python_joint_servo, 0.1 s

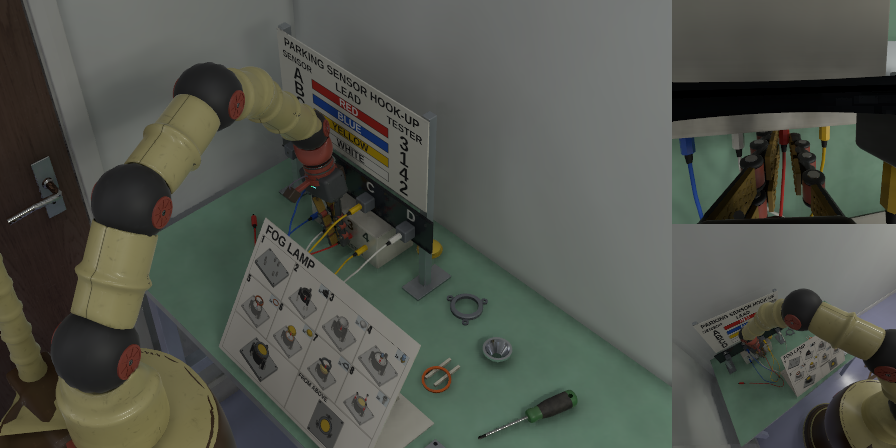R joints -24 41 29 68 -18 43 36, 671 224 59, 8 -20 -98, 3 -98 20, 11. Torso joints 280. Camera -228 -933 1496, 44 57 -69, 77 -64 -4
arm.servo_j([-0.421, 0.723, 0.502, 1.196, -0.315, 0.754, 0.621])
arm.gripper.move(0.011)
torso.move(0.280)

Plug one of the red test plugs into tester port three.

arm.servo_j([-0.424, 0.711, 0.510, 1.205, -0.328, 0.737, 0.636])
arm.gripper.move(0.000)
